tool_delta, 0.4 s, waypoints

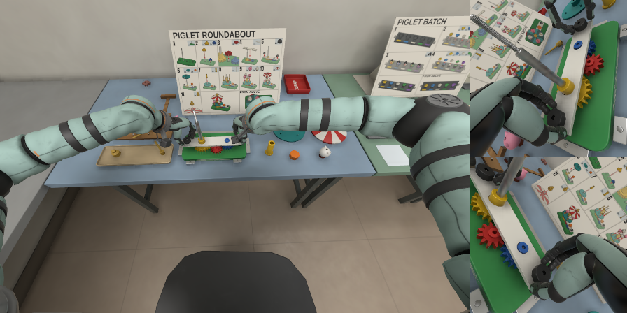R 18 462 380, 0 100 -2, -40 2 92, 29, tips 13 19 104, 20 60 105, 4 60 105. L -173 462 374, -2 100 -1, -59 -2 -81, 29, tips 12 -18 105, 20 -59 105, 5 -60 105. Base. Head 1 46. Camera 518, 0 84 54, 100 0 0

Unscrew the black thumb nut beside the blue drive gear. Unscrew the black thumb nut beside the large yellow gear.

R501501499498500553502t499499500i500501500m501501500 L499500500502501554501t500500500i500499500m500499500 B500501500
